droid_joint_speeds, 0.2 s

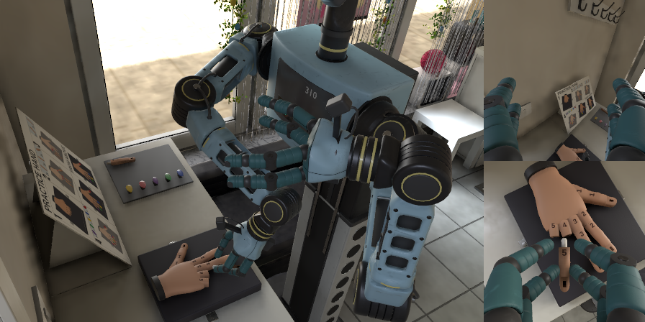R joints 83 -18 -111 86 -114 93 50, 359 101 992, 40 -26 -88, -52 -85 1, 24, tips 19 -20 132, 19 20 131, -19 13 130, -19 -13 130. L joints 38 33 28 129 -86 90 -86, 411 232 1451, 61 -79 -10, -78 -62 11, 112, tips 19 66 131, 19 -66 131, -19 -66 131, -19 66 131. Torso joints 842. Base. Camera 695 618 1804, -44 -63 -63, -85 53 6

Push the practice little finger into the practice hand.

[-0.25, -0.08, -0.19, -0.24, -0.23, -0.16, -0.06, 0.79, 0.000, 0.000, 0.000, 0.000, 0.000, 0.000, 0.000, 0.000, 0.000, 0.000, 0.000, 0.000, 0.00, 0.00, 0.00, 0.00, 0.00, 0.00, 0.00, 0.00, 0.000, 0.000, 0.000, 0.000, 0.000, 0.000, 0.000, 0.000, 0.000, 0.000, 0.000, 0.000, -0.001, 0.000, 0.000, 0.00]
